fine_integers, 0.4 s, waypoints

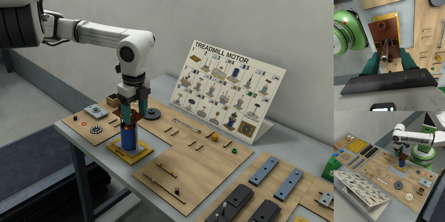R 621 -31 159, 0 1 -100, 100 0 0, 58. Base. Camera 112 -620 686, 63 56 -55, 68 -73 3
62063,-3144,15901,-22209,-22166,-58,5826,0,0,0

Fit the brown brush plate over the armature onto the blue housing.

62023,-3108,14148,-22204,-22181,-67,4833,7,6,1
